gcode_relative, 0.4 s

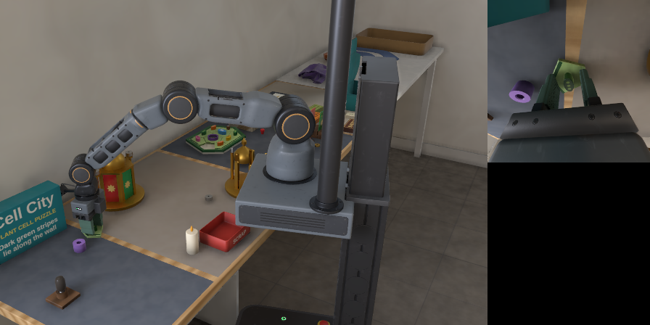R 619 183 825, 0 0 -100, -7 -100 0, 37. Base. Camera -102 1370 1693, 19 -87 -45, -98 -22 0

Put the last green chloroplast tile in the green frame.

G91 G1 X0.0 Y0.2 Z-0.4 A0.0 B0.0 C0.5 S0.0
